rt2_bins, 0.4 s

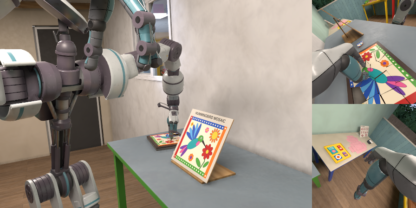R 648 -243 546, 0 0 -100, 100 0 0, 119, tips 21 -14 152, 30 130 154, 6 130 155. L -92 792 47, -8 -12 -99, -78 63 -1, 11, tips 21 -36 153, 24 -79 154, 9 -55 83. Base. Camera 969 -515 538, -66 73 -16, 75 66 -6

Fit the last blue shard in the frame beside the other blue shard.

0 128 128 128 128 128 128 0 128 128 128 128 128 128 128 128 128 128 128 135 128 128 128 209 128 130 129 127 125 128 128 129 131 128 128 128
